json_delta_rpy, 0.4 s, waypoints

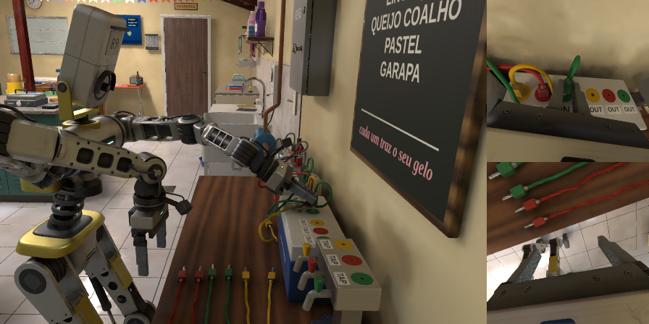R 342 -290 103, 0 0 -100, 0 -100 0, 110. L 704 -92 191, 86 -7 -51, -8 -100 1, 17. Base. Camera 619 -1019 553, -10 95 -28, 99 11 2

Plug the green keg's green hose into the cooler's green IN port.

{"right": {"position": {"x": 1.5, "y": -0.2, "z": -0.8}, "rotation": {"roll": 0.0, "pitch": 0.1, "yaw": 0.0}}, "left": {"position": {"x": 0.1, "y": -1.3, "z": -34.9}, "rotation": {"roll": 0.3, "pitch": 3.3, "yaw": 0.0}, "grip": 0.00}, "base": {"forward": 0.0, "left": -0.1, "turn_left": 0.0}}
